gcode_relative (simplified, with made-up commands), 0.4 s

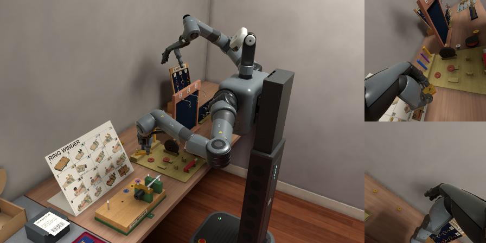R 501 -67 432, 0 0 -100, 100 0 0, 96, tips 17 -13 122, 29 106 123, 6 107 125, -18 107 121. L 354 371 154, 0 -1 -100, -68 73 -1, 17, tips 17 -27 123, 25 -61 125, 6 -61 124, -14 -43 56. Base. Camera -501 1527 1069, 44 -76 -47, -85 -52 4

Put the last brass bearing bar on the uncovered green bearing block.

T2 G91 G1 X-53.4 Y43.4 Z-3.8 A-0.4 B0.0 C-15.8 S2.7
